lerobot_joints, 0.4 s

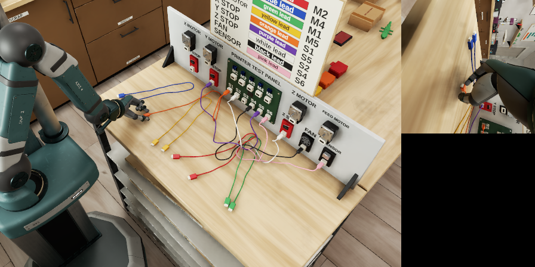R joints -98 26 141 -43 -60, 12 476 12, 44 56 -70, -79 62 0, 13, tips 14 27 124, 15 67 125, 6 44 74. Torso joints 611. Base. Camera 784 5 1009, -44 43 -78, 70 71 -1
{"j1.pos": -98.4, "j2.pos": 25.6, "j3.pos": 140.7, "j4.pos": -42.5, "j5.pos": -59.7, "grip.pos": 14, "thumb_x.pos": 14.5, "thumb_y.pos": 26.8, "thumb_z.pos": 123.9, "index_x.pos": 15.0, "index_y.pos": 66.5, "index_z.pos": 125.2, "middle_x.pos": 6.4, "middle_y.pos": 43.6, "middle_z.pos": 74.4, "t1.pos": 610.6, "forward.pos": 0.0, "left.pos": 0.0, "turn_left.pos": 0.0}

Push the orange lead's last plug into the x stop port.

{"j1.pos": -98.3, "j2.pos": 25.8, "j3.pos": 140.7, "j4.pos": -42.7, "j5.pos": -59.7, "grip.pos": 7, "thumb_x.pos": 15.3, "thumb_y.pos": 30.9, "thumb_z.pos": 123.9, "index_x.pos": 15.8, "index_y.pos": 61.7, "index_z.pos": 125.2, "middle_x.pos": 6.3, "middle_y.pos": 43.5, "middle_z.pos": 74.2, "t1.pos": 610.3, "forward.pos": 0.0, "left.pos": 0.0, "turn_left.pos": 0.0}
